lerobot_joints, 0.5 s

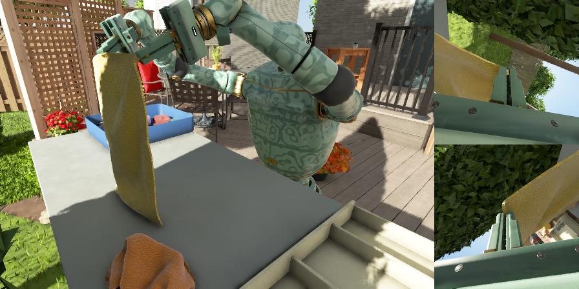R joints 123 25 -64 61 -110 64 87, 773 -100 1195, 72 59 -36, -44 -1 -90, 3. L joints 128 22 -70 71 80 -87 -20, 765 134 1199, 90 -10 -43, 43 1 90, 3. Torso joints 151. Base. Camera 975 620 1232, -58 -72 -39, -78 62 1
{"right_j1.pos": 122.8, "right_j2.pos": 24.9, "right_j3.pos": -64.5, "right_j4.pos": 61.3, "right_j5.pos": -109.8, "right_j6.pos": 64.2, "right_j7.pos": 87.5, "right_grip.pos": 2, "left_j1.pos": 127.8, "left_j2.pos": 22.4, "left_j3.pos": -69.8, "left_j4.pos": 70.8, "left_j5.pos": 80.2, "left_j6.pos": -86.8, "left_j7.pos": -19.6, "left_grip.pos": 3, "t1.pos": 151.3, "forward.pos": 0.0, "left.pos": 0.0, "turn_left.pos": 0.0}

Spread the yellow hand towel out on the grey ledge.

{"right_j1.pos": 122.2, "right_j2.pos": 29.5, "right_j3.pos": -65.6, "right_j4.pos": 70.5, "right_j5.pos": -109.1, "right_j6.pos": 70.3, "right_j7.pos": 93.7, "right_grip.pos": 0, "left_j1.pos": 128.6, "left_j2.pos": 24.9, "left_j3.pos": -70.5, "left_j4.pos": 77.5, "left_j5.pos": 90.4, "left_j6.pos": -97.5, "left_j7.pos": -11.8, "left_grip.pos": 0, "t1.pos": 151.3, "forward.pos": 0.0, "left.pos": -0.1, "turn_left.pos": 0.0}
